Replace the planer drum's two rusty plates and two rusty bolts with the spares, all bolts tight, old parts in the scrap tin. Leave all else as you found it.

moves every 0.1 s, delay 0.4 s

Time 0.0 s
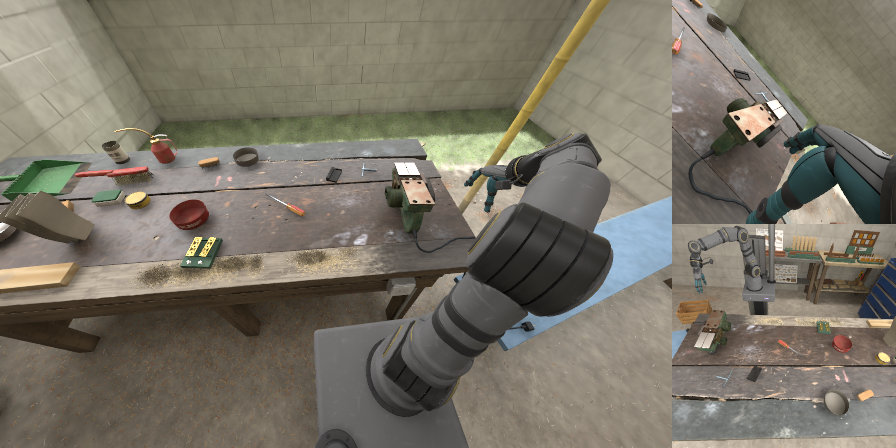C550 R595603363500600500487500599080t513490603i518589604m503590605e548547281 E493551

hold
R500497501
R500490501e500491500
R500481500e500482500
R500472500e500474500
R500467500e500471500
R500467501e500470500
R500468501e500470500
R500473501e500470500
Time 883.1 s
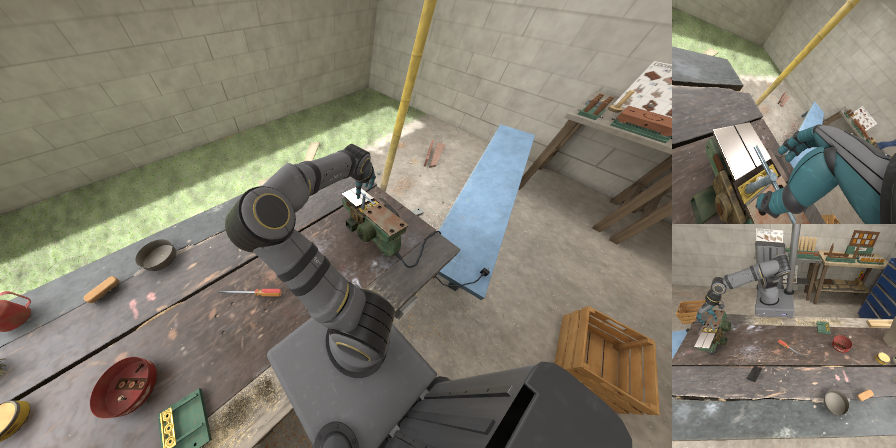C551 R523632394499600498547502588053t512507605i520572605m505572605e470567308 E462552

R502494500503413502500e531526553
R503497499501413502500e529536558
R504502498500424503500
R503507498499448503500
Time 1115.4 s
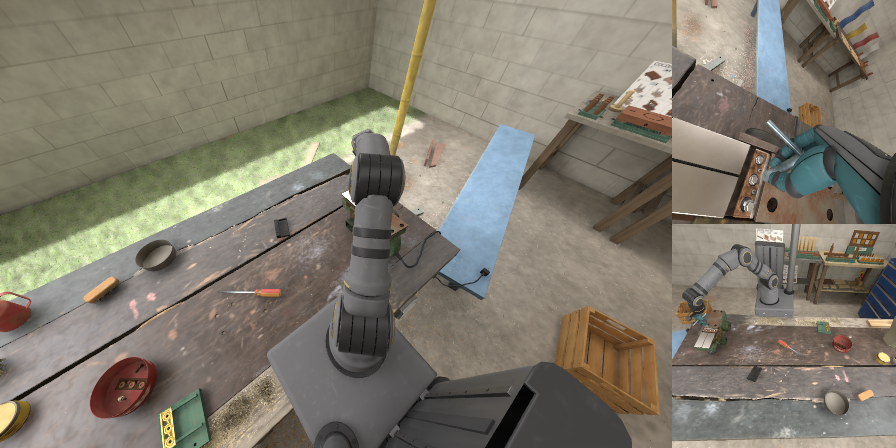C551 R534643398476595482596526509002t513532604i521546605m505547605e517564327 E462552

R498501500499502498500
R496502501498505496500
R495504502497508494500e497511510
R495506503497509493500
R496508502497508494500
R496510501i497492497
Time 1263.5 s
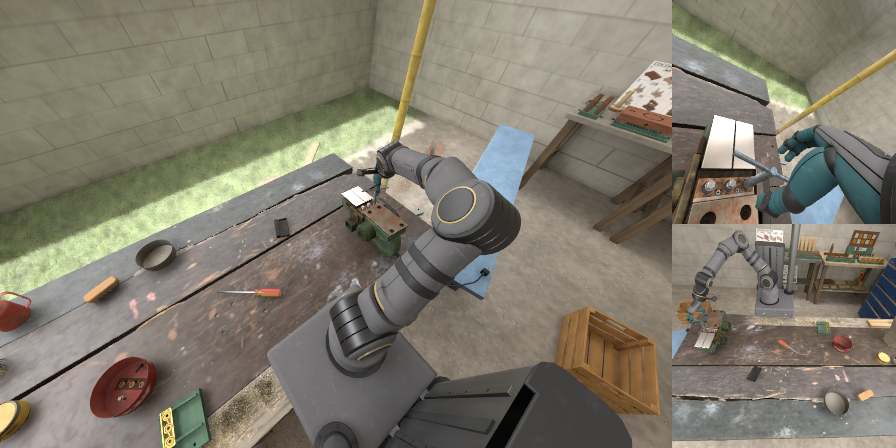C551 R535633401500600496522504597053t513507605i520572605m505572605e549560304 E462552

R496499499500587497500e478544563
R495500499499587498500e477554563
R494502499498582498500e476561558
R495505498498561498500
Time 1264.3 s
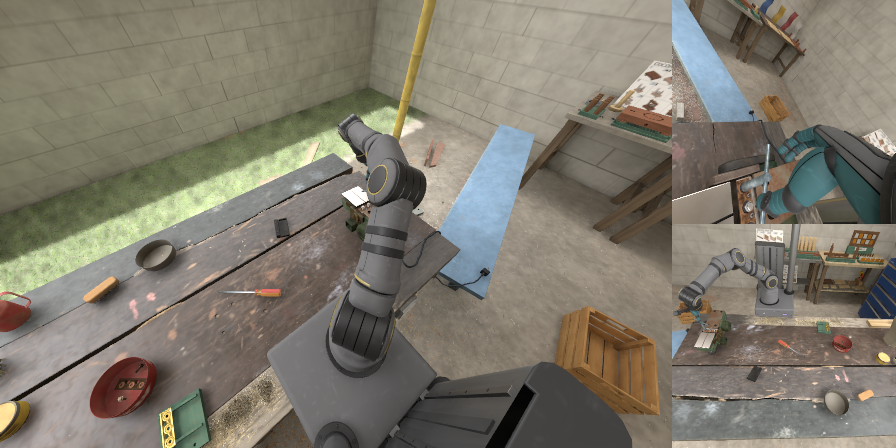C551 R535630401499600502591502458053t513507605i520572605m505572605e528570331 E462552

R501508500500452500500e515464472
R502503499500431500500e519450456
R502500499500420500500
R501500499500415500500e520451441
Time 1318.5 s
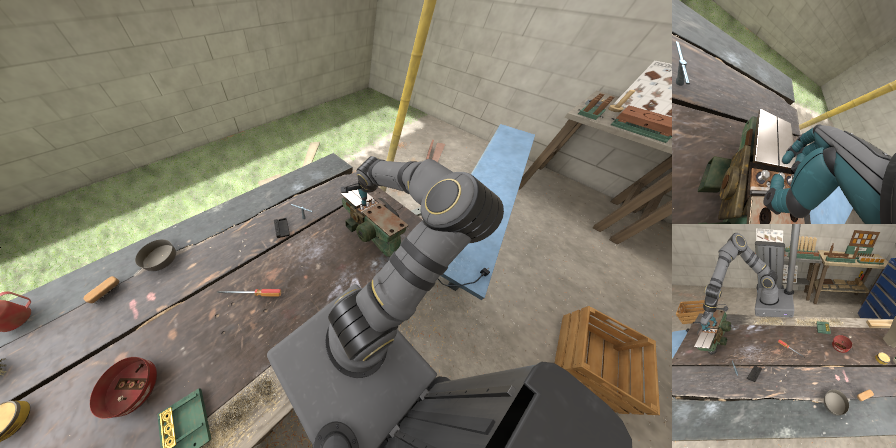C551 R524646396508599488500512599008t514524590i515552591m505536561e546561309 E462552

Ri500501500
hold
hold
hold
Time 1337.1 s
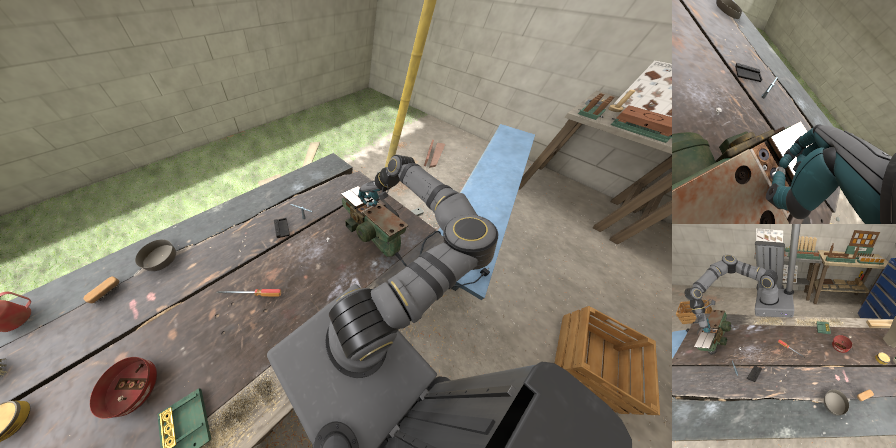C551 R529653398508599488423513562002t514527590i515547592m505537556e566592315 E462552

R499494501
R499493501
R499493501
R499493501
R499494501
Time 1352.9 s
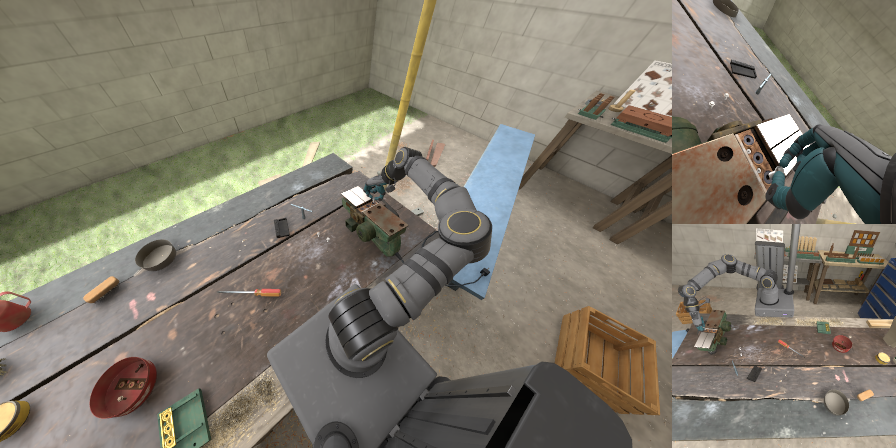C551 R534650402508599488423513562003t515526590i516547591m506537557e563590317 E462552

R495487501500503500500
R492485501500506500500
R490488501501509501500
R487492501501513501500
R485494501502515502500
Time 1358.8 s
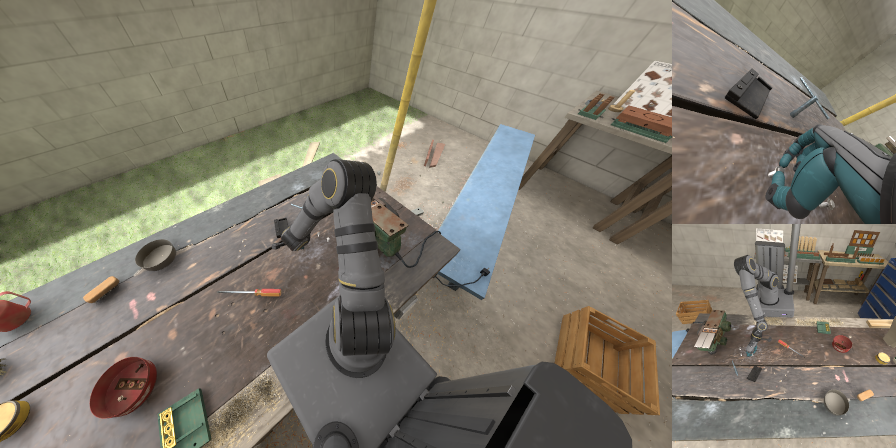C551 R468686375503600500505500600003t515526590i516547591m506537557e506572334 E462552

Rt500499500i500501500
Rt500498500
Rt500497500i500502500
Rt500497500i500503500
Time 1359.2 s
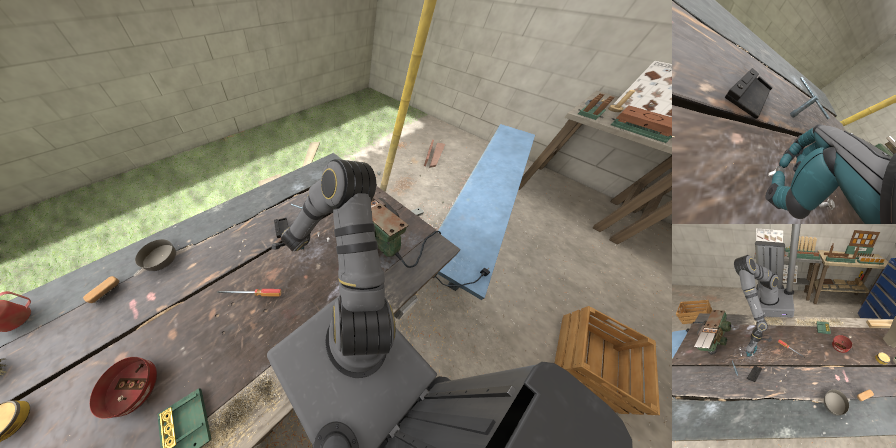C551 R468686375503600500505500600002t515527590i516547591m506537557e505572334 E462552

Ri500506500m500500501
Rt500501500i499505500m500500503
Rm500500504
Rm500500504
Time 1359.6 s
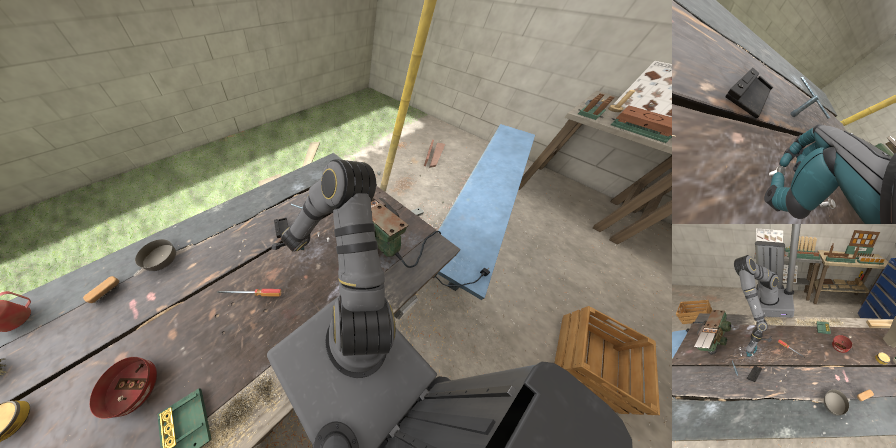C551 R468686375503600500505500600005t515524590i516548591m506537557e505572334 E462552

Rm500500503
hold
Ri500501500
hold
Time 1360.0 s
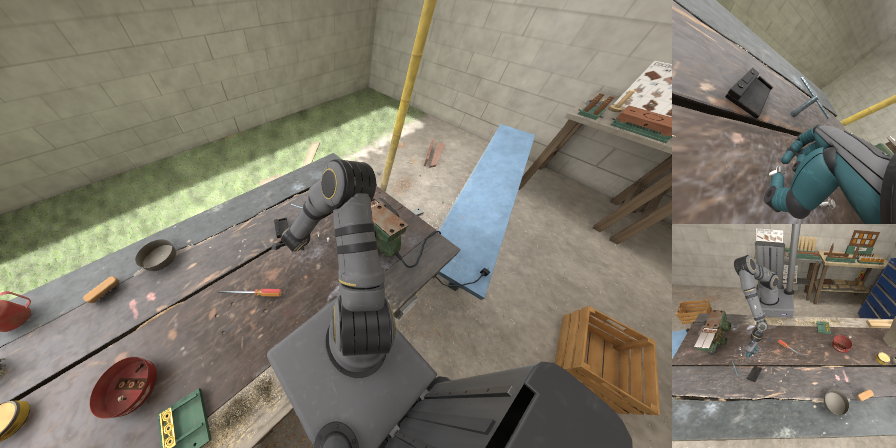C551 R468686375503600500505500600008t515525590i515553591m506536560e505572334 E462552

hold
R501488501t499494500i499506500
R504476504t498490501i498511500
R514464510500506502500t497486501i498514500
R524457516501512504500t499490501
R538452523501519507500t499494500
R547449528502523508500
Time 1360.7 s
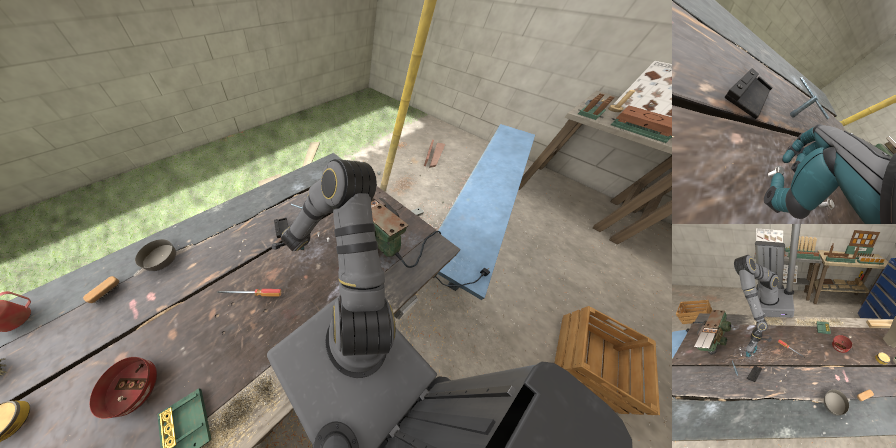C551 R468685375503600500505500600012t514522590i515557591m506536562e506571333 E462552

R555446530502526509500t500499500
R559445530503527509500
R561445527503527508500
R563447524504527508500
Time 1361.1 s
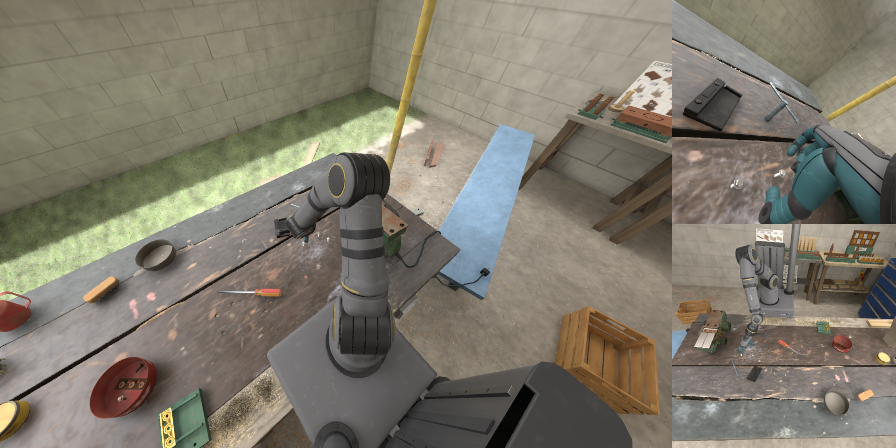C551 R475672380499600501517499599029t513511591i513569591m506536562e509563326 E462552

R568457519505529509500
R574468515507531509500
R576485514508532509500e514497492
R573498514508530508500e516503503
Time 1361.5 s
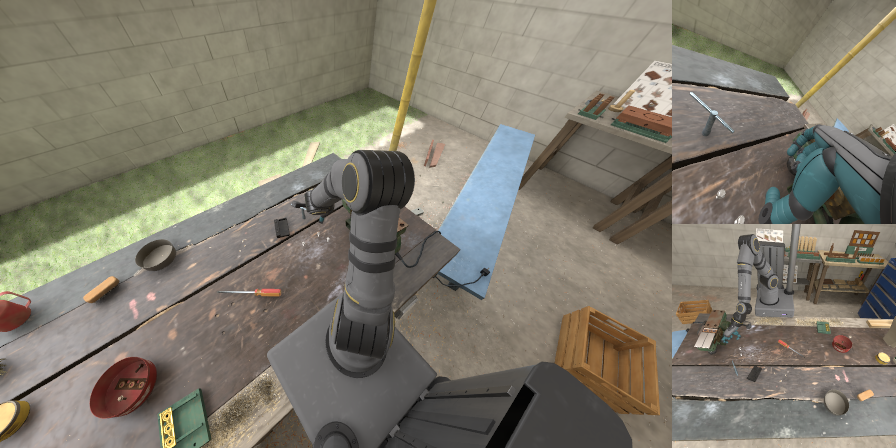C551 R492656389490599505543500590030t513510591i513569591m506536562e515554316 E462552

R562507514507526506500
R548510512505520504500
R530507509504513502500
hold
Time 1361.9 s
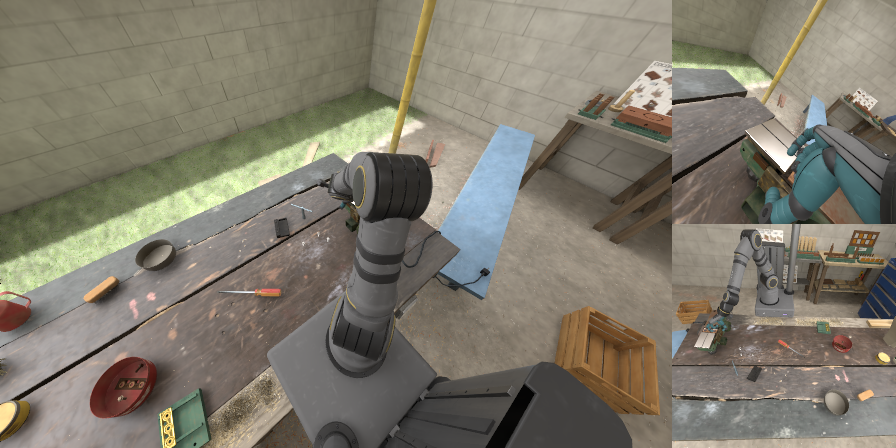C551 R513646395484597516569500572030t513510591i513569591m506536562e518551308 E462552

hold
hold
R500500501500500500500
hold
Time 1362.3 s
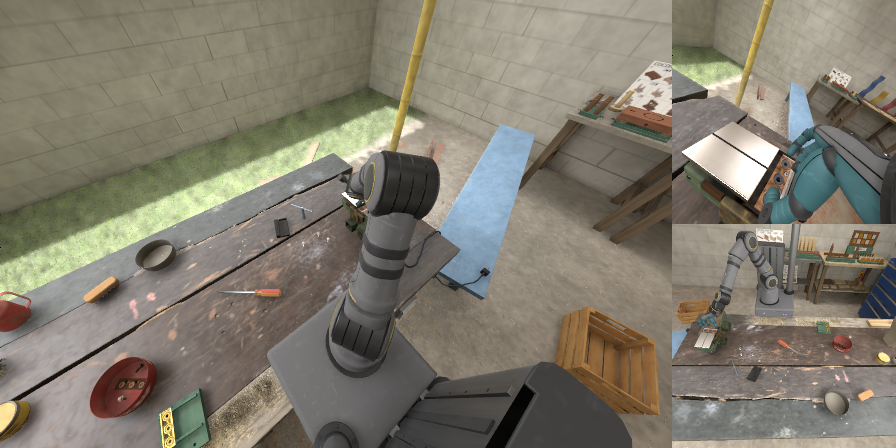C551 R528649398483595524583500556030t513510591i513569591m506536562e522553311 E462552

R500500500
hold
hold
hold
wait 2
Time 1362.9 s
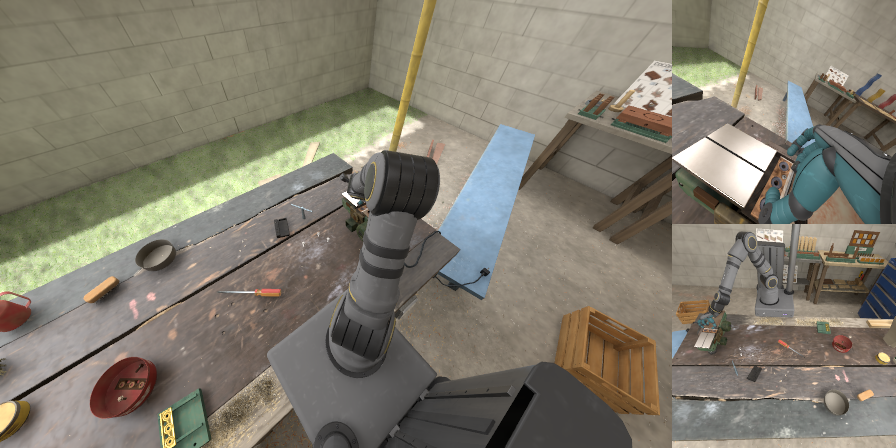C551 R529649399483595525583500555030t513510591i513569591m506536562e523553312 E462552

hold
hold
R500509500
R501517499
R501522498
R501520498
R500514499
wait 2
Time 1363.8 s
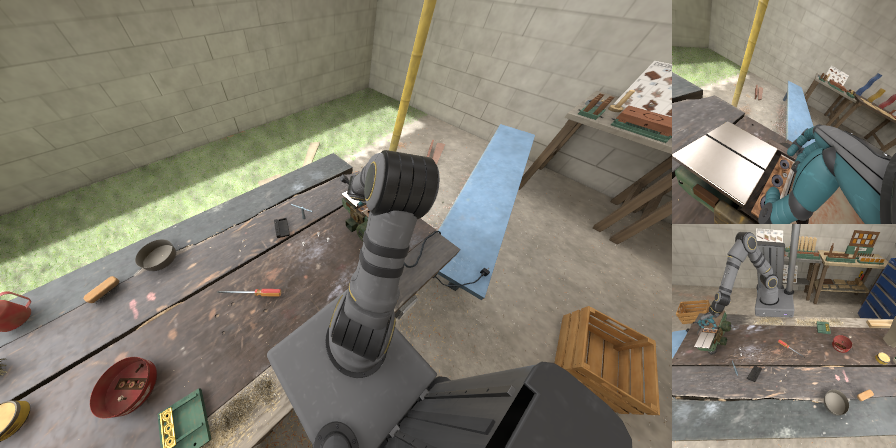C551 R529651399483595525583500555030t513510591i513569591m506536562e523554313 E462552

Rt500504499i500497500
Rt500505499i501495500
Rt499505500
Rt498501500i500499500
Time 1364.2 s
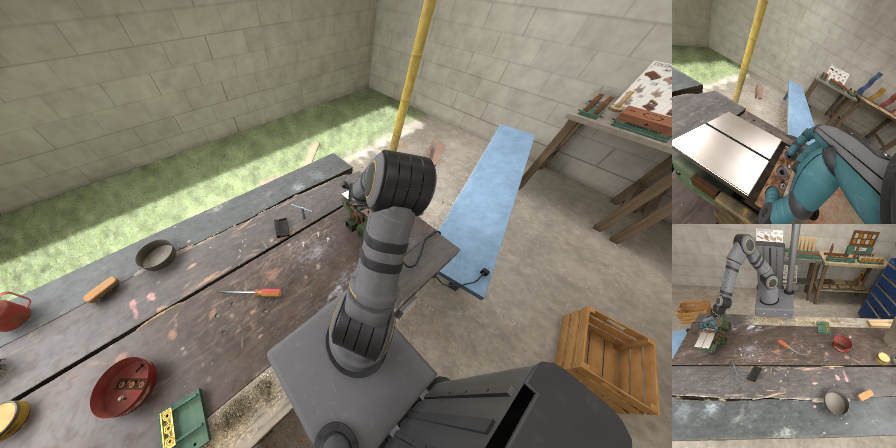C551 R529655398483595525583500555030t513510591i513569591m506536562e523555316 E462552

Rt499503500i500497500m500500499
Rt499505499i500495499m500500497
Rt500505499
Rt500506499m500500497
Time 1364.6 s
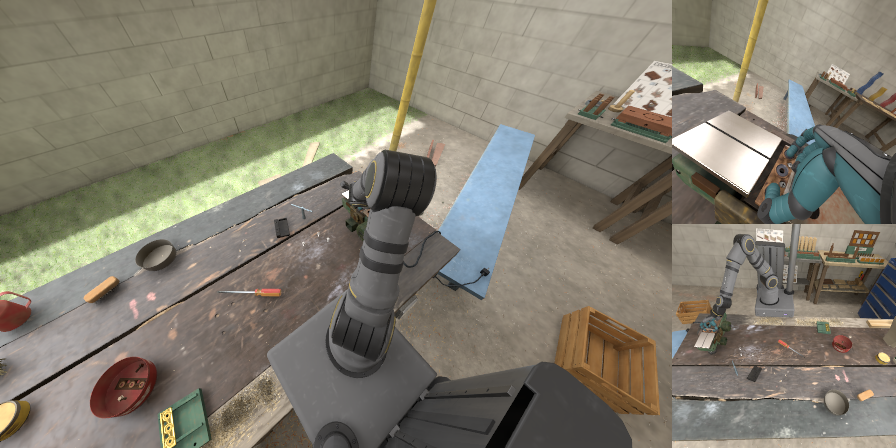C551 R529656398483595525583500555026t514513590i513567591m506536562e523555316 E462552

Rm500500497
hold
hold
R500500500m500500497
R500499501
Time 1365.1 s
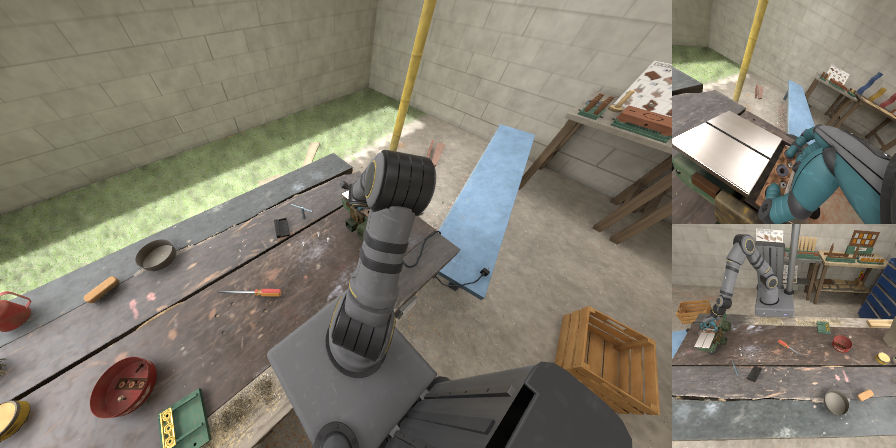C551 R529656398483595525583500555026t514513591i513567591m506537559e523555316 E462552

R500498501
R500497501m500501498
R500496501
R500496501
R500496501
R499496501
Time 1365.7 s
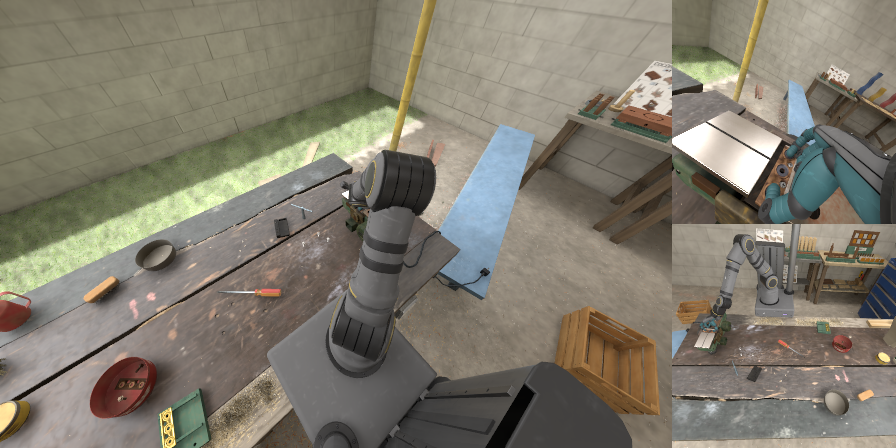C551 R529656398483595525583500555026t514513591i513567591m506537555e523555316 E462552

R499496502
R498496502
hold
R499498501
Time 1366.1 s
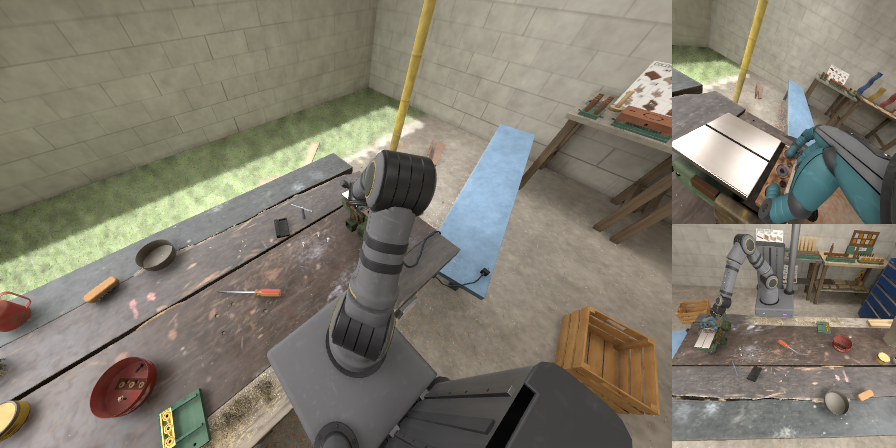C551 R529655398483595525583500555026t514513591i513567591m506538553e523555315 E462552

hold
hold
R499497501
R499495502
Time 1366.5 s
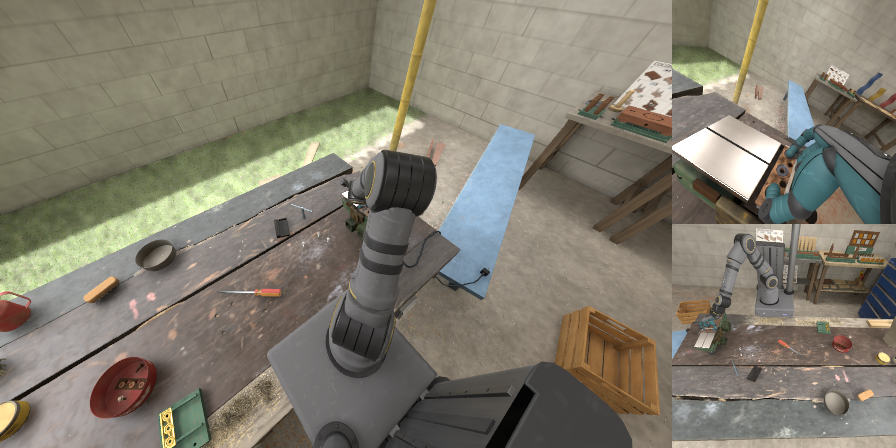C551 R529654399483595525583500555026t514513591i513567591m506538553e523555315 E462552

R499492502
R499490502
R499488502
R498488502
hold
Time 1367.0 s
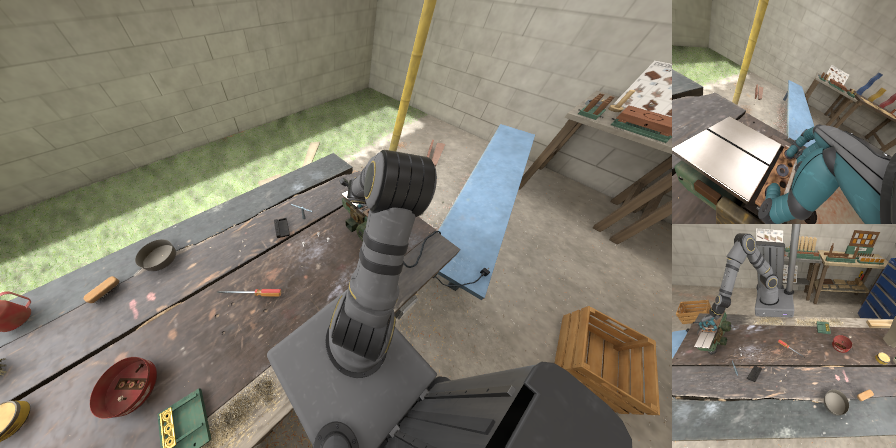C551 R528653399483595525583500555026t514513591i513567591m506538553e523555315 E462552

R499495501
hold
hold
hold
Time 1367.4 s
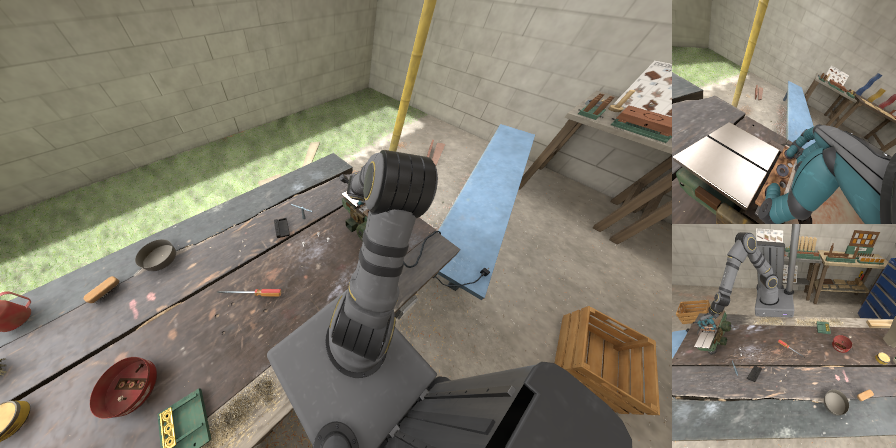C551 R528650399483595525583500555026t514513591i513567591m506538553e522554313 E462552

R492491495500496500500
R481483490501491501500
R462480484501481501500
R444483482502473502500
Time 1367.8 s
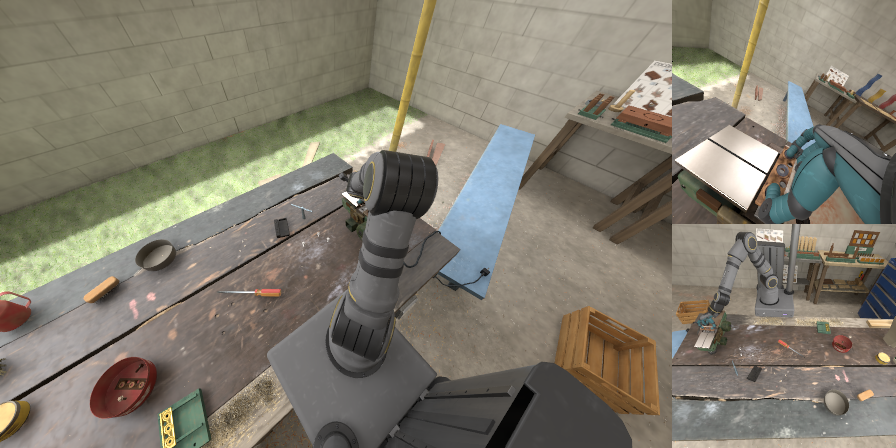C551 R528649400483595525583500555026t514513591i513567591m506538553e522553313 E462552

R429492485502466502500
R420501489502463503500
R415507490501462503500e495501502
R414510489500462503500
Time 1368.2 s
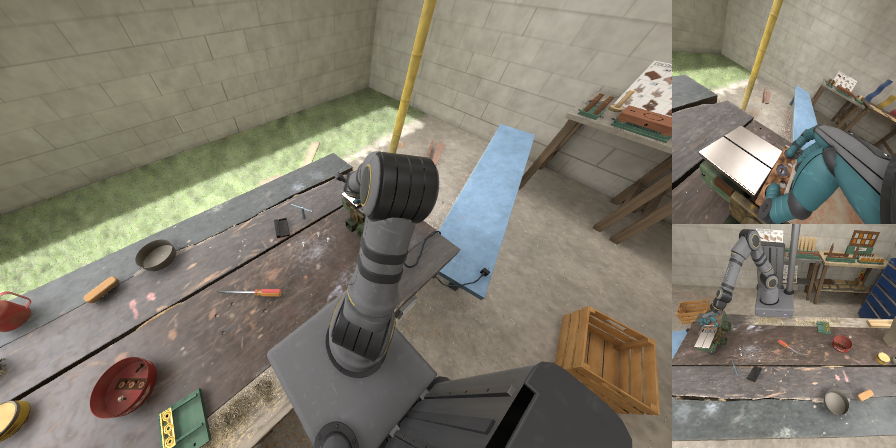C551 R522644397480595524577500564026t514513591i513567591m506538553e520551308 E462552

R415511484500464503500
R415510480500465503500
R416510474500466503500
R418510470500467502500
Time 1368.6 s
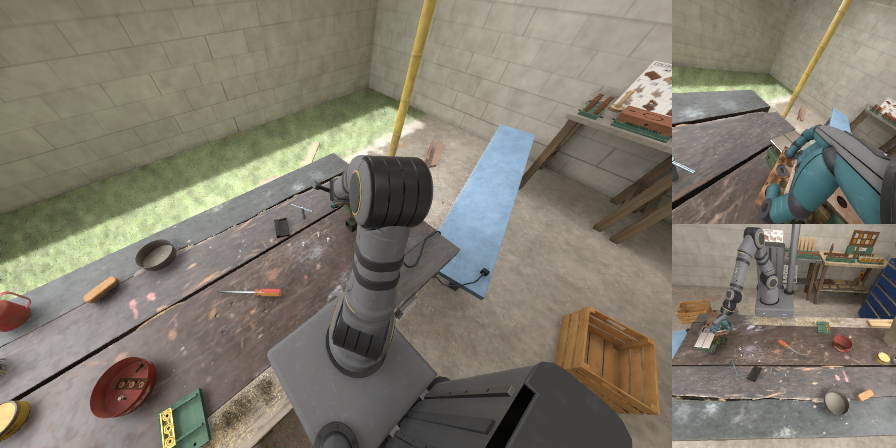C551 R498644393470594517548500588026t514513591i513567591m506538553e517549304 E462552

R420510465500467502500
R422509461500468503500
R424509457500468503500
R426509453500469503500e495513523
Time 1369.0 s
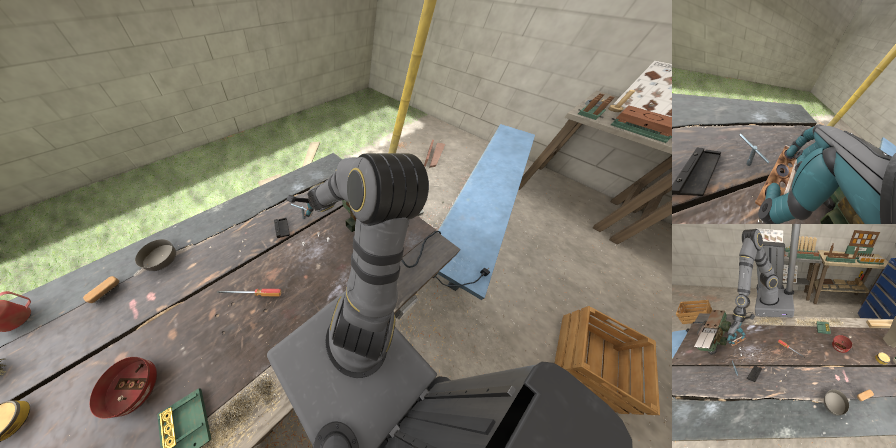C551 R472647386464593504513500599026t514513591i513567591m506538553e516550308 E462552

R430509448500469502500
R433509444499470502500
R437510440499470502500
R440510437499470502500t501506498
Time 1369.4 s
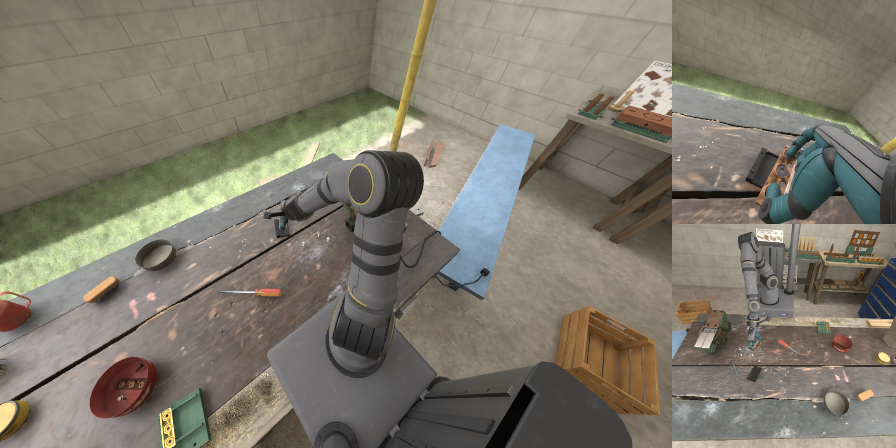C551 R449651373463593492480500598026t514513591i513567591m506538553e517553314 E462552

R444510433499470502500
R448509430499471501500e473513513
R453509426499471501500e470512509
R457509424499471501500e468511506
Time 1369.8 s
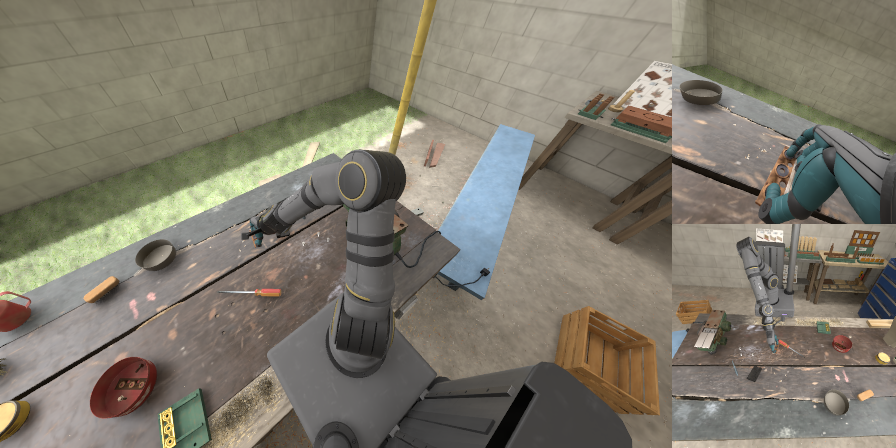C551 R429654356466592480450500587026t514513591i513567591m506538553e513557320 E462552

R462510421498471501500
R467510420498471501500
R472509418498471501500
R474509417499471501500
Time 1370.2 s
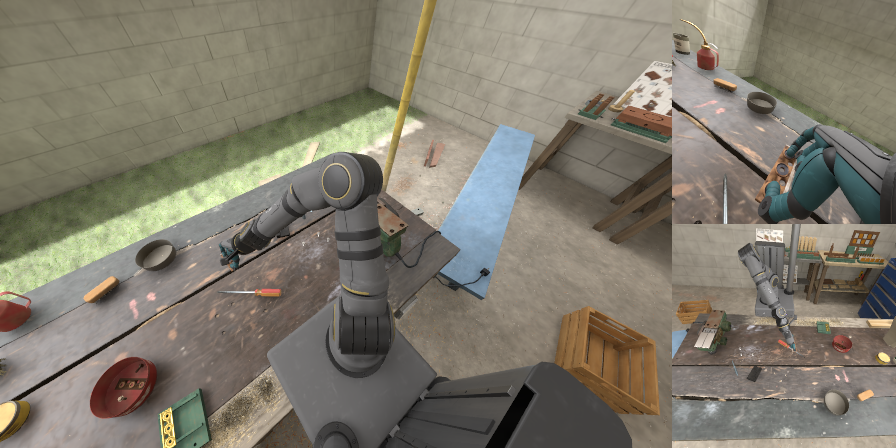C551 R414657334473591470426500568026t515514590i513568592m506538553e506562325 E462552

R469509420499473501500
R461510425499475501500
R450510431499478500500
R441510437499480500500e434514454
